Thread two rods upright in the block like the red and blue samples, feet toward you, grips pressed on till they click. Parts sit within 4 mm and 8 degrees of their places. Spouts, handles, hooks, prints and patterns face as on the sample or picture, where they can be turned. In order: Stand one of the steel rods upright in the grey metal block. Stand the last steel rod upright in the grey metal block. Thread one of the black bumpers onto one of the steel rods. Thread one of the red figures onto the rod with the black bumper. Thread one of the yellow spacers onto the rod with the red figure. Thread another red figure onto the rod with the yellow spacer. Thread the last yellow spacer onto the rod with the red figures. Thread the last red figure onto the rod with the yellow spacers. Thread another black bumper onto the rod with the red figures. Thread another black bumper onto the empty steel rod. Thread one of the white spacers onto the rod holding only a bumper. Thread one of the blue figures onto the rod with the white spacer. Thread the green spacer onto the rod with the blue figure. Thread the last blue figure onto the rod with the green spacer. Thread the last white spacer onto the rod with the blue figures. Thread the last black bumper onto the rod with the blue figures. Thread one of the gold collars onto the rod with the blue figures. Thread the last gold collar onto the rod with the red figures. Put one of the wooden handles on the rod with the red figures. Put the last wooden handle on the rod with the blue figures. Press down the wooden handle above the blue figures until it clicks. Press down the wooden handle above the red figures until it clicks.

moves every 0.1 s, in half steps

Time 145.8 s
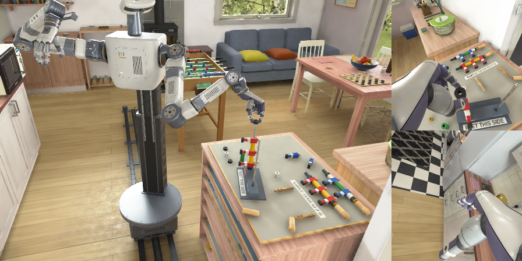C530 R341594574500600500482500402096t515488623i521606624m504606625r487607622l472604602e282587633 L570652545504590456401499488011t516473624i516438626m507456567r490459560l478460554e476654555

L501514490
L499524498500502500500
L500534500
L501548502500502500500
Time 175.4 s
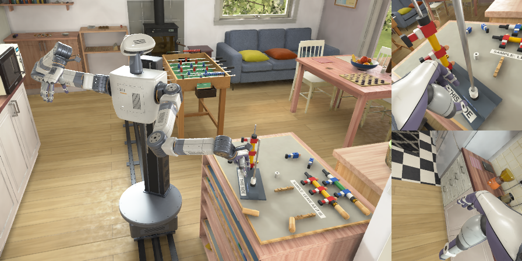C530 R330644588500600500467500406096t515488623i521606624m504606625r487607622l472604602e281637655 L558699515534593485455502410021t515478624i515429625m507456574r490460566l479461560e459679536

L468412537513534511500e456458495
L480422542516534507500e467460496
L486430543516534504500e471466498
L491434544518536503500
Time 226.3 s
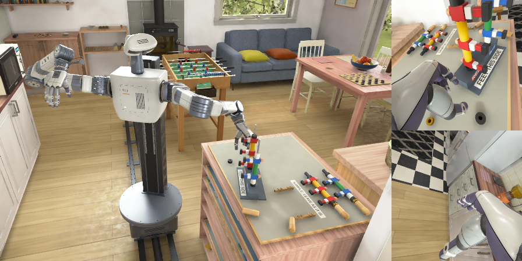C530 R340644575500600500481500402096t515488623i521606624m504606625r487607622l472604602e282637634 L560709570479592468422504563026t515482624i515425626m506457574r490460566l478461560e507637545

L449546532504510502500
L466536517501508502500
L482520506501506502500
L494508501
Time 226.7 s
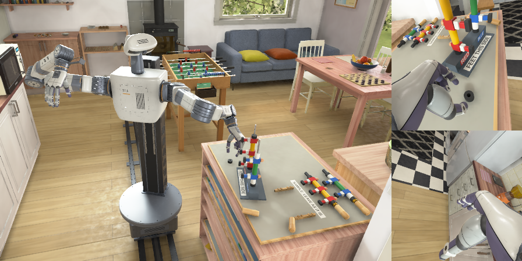C530 R340644575500600500481500402096t515488623i521606624m504606625r487607622l472604602e282637634 L552717575477593470426503567026t515482624i515425626m506457574r490460566l478461560e509642546

hold
hold
L499512494
L496526489
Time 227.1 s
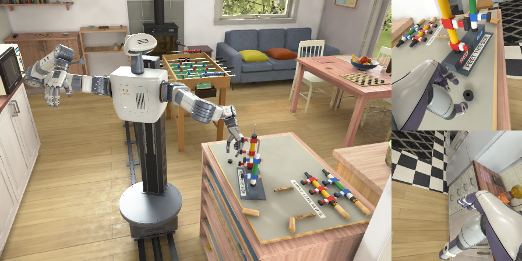C530 R340644575500600500481500402096t515488623i521606624m504606625r487607622l472604602e282637634 L551718574476593471426502568026t515482624i515425626m506457574r490460566l478461560e509642545

L492532486
L491532489
L492528491
L494522494e503500501
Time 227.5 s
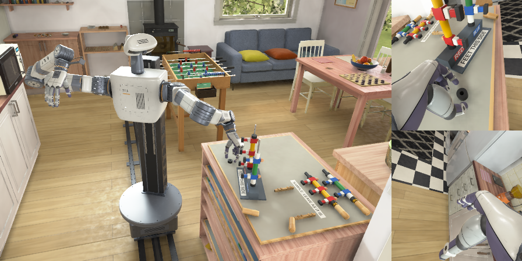C530 R340644575500600500481500402096t515488623i521606624m504606625r487607622l472604602e282637634 L550724572476593471426502568026t515482624i515425626m506457574r490460566l478461560e509644545

L495514496
L499504498
hold
Lt500494500i499507499
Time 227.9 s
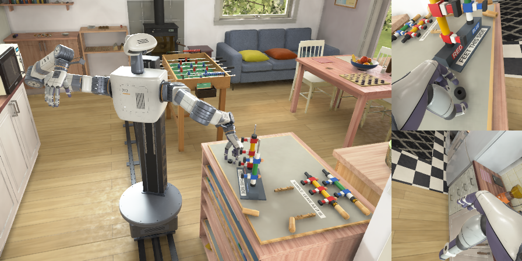C530 R340644575500600500481500402096t515488623i521606624m504606625r487607622l472604602e282637634 L549726571476593471426502568026t515482624i515425626m506457574r490460566l478461560e509644545

Lt500487500i500513500
Li500512500
Lt500490500i500506500
Lt500499499i500503499
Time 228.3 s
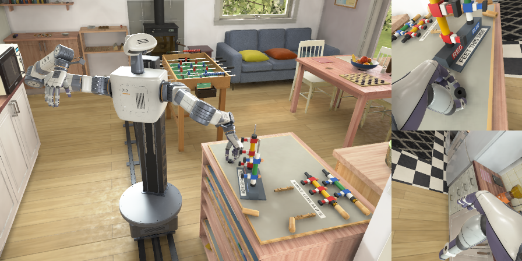C530 R340644575500600500481500402096t515488623i521606624m504606625r487607622l472604602e282637634 L549726572476593471426502568012t515473625i515435626m506457574r490460566l478461560e509644545

Lt500495498i501507498m500500499r500500499l501499499
Lt500494498i501509498m500500497r500500497l501500497
Lt500494499i501506499l501500497
Lt500495499i500503499m500500497r500500497
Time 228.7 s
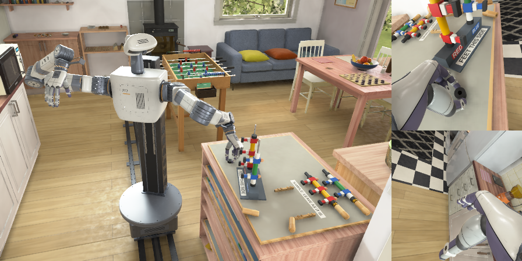C530 R340644575500600500481500402096t515488623i521606624m504606625r487607622l472604602e282637634 L549726571476593471426502568012t515473624i515437626m507456571r490460563l479461557e509644545

Lm500500497r500499498l500499498
Lm500500497r500499498
L502498499
L503478498500498500500
L511452496
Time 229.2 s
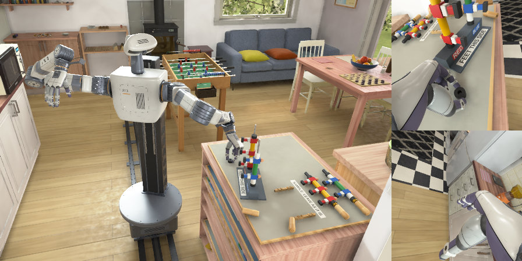C530 R340644575500600500481500402096t515488623i521606624m504606625r487607622l472604602e282637634 L550724571476593471426502567012t515473624i515436625m507456568r490459561l479460555e508643545

L530428492498496501500
L549416488499496503500
L560410484499496505500
L566410483
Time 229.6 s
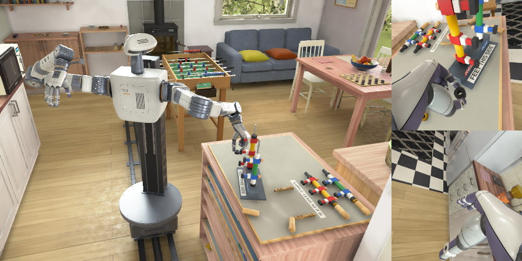C530 R340644575500600500481500402096t515488623i521606624m504606625r487607622l472604602e282637634 L559707569475592470424501565012t515473624i515436625m507456568r490459561l479460555e506636545

L569412483498498504500
L568414482498496504500
L567412480499496505500e517464518
L565410476498496504500
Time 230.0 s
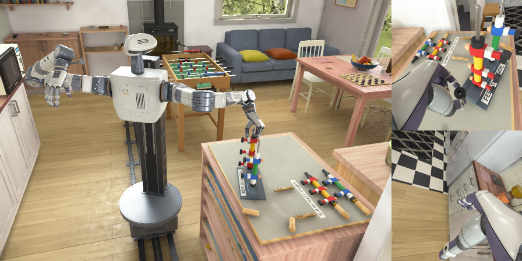C530 R340644575500600500481500402096t515488623i521606624m504606625r487607622l472604602e282637634 L573688565473591468423499564012t515473624i515436625m507456568r490459561l479460555e509629548

L556412470498496504500
L550410459
L540412445500496500500
L525418435499494498500
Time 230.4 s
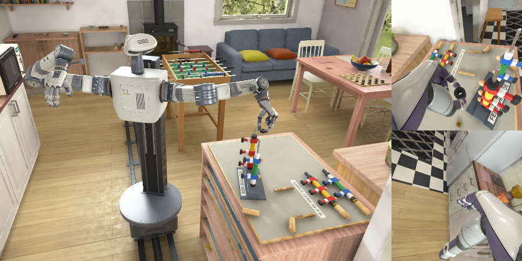C530 R340644575500600500481500402096t515488623i521606624m504606625r487607622l472604602e282637634 L584671558472590467422498562012t515473624i515436625m507456568r490459561l479460555e510623551

L506426423501494497500
L488436415500496496500
L468448405501496495500
L457460402502494492500e423502475
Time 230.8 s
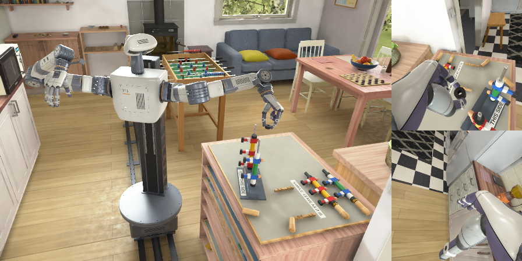C530 R340644575500600500481500402096t515488623i521606624m504606625r487607622l472604602e282637634 L583655539475591467419499559012t515473624i515436625m507456568r490459561l479460555e500621547

L451472403502494492500
L452482412501496495500
L461494432501496497500
L474504455501496497500
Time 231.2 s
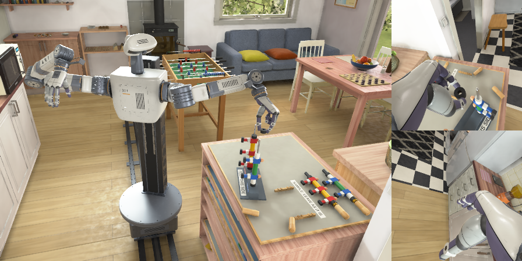C530 R340644575500600500481500402096t515488623i521606624m504606625r487607622l472604602e282637634 L573650520480593468417502556012t515473624i515436625m507456568r490459561l479460555e486624543

L487506477
hold
L500500500
hold
L499500498
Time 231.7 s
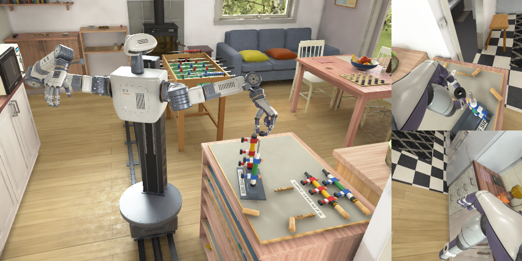C530 R340644575500600500481500402096t515488623i521606624m504606625r487607622l472604602e282637634 L572651517481593468417503555012t515473624i515436625m507456568r490459561l479460555e483626542

L494502490499500503500
L489504481499500505500
L490506478t502495499
L491506480499500503500
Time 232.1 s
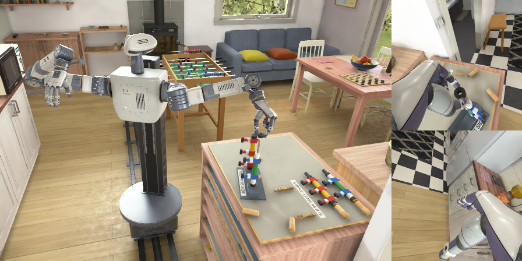C530 R340644575500600500481500402096t515488623i521606624m504606625r487607622l472604602e282637634 L570652514479592467417501555012t515473624i515436625m507456568r490459561l479460555e482626542

L493512488499498503500
L496518498501496502500
L498528501500494500500
L500540500500492500500
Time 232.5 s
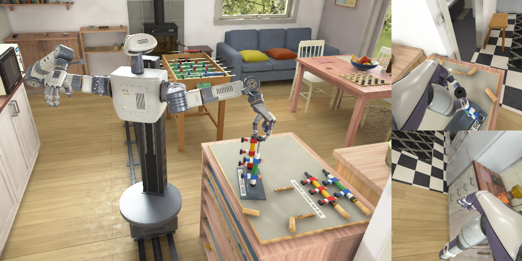C530 R340644575500600500481500402096t515488623i521606624m504606625r487607622l472604602e282637634 L569655512479592467416500553011t516473624i515436625m507456568r490459561l479460555e480629541

L500556500500488500500e482528492
L501566502500486500500
L498558501500488500500
L498538501500492500500t500497499
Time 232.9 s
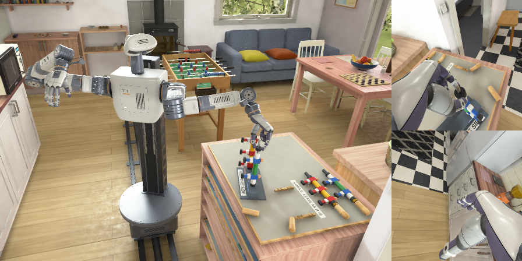C530 R340644575500600500481500402096t515488623i521606624m504606625r487607622l472604602e282637634 L569668512482592464411500545011t516473624i515436625m507456568r490459561l479460555e477636539

L500518500t500499500i500501500
L500506500t500501500i500499500
Lt500503500i500497500
Lt500505500i500495500
